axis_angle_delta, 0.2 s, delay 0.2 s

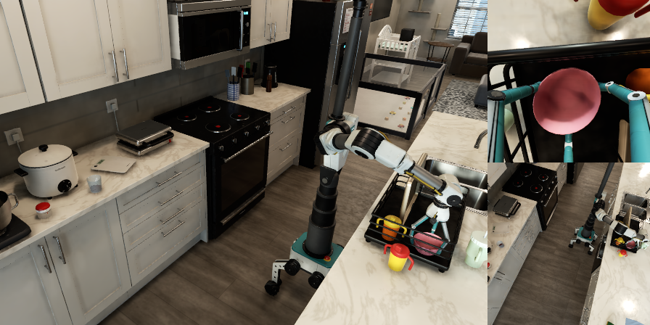R 577 -289 53, 0 1 -100, -84 54 0, 97, tips 0 -57 200, 47 28 200, -46 26 200. Base. Camera 619 -1681 1051, -52 71 -48, 80 60 3

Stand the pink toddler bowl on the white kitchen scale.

position: 0.0 0.0 1.6; gripper: 8.0; thumb: 0.0 0.3 0.0; index: -0.3 -0.3 0.0; middle: 0.3 -0.2 0.0
base: 0.0 0.0 0.0
